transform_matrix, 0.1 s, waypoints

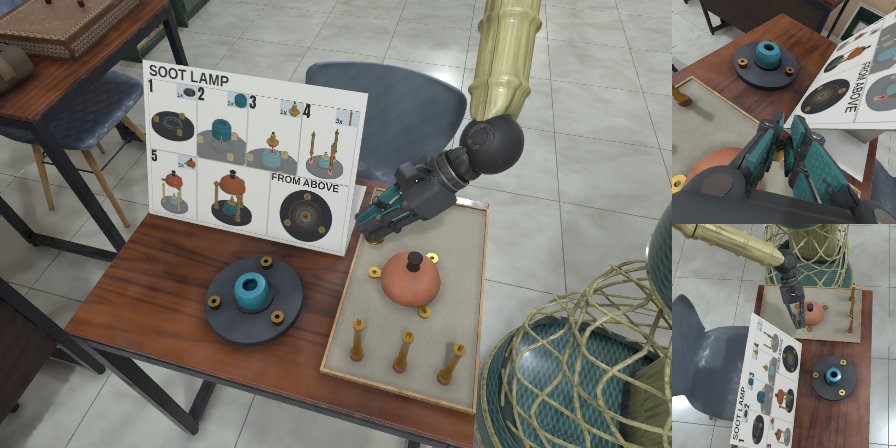R 621 174 107, 60 35 -72, 51 -86 0, 12. Camera 472 605 671, 28 -56 -78, -90 -44 -1
matrix: 0.620 0.507 0.599 0.621 0.364 -0.862 0.353 0.174 0.695 0.000 -0.719 0.107; gripper: 0.012

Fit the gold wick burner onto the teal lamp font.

matrix: 0.627 0.488 0.608 0.664 0.353 -0.873 0.337 0.254 0.695 0.004 -0.719 0.127; gripper: 0.000
